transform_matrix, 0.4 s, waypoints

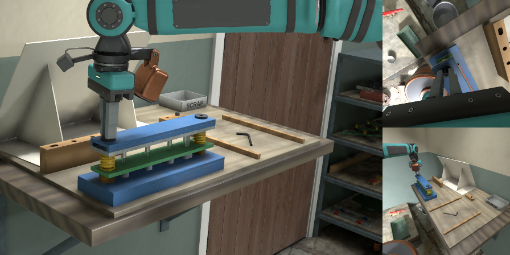R 315 596 145, 0 0 -100, 99 14 0, 12. Base. Camera -734 896 493, 87 -39 -29, -39 -92 7
matrix: -0.138 0.990 0.000 0.315 0.990 0.138 0.005 0.596 0.005 0.001 -1.000 0.145; gripper: 0.012
base: 0.000 0.000 0.000

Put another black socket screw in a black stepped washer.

matrix: 0.218 0.976 0.001 0.315 0.976 -0.218 0.004 0.596 0.004 0.000 -1.000 0.145; gripper: 0.027
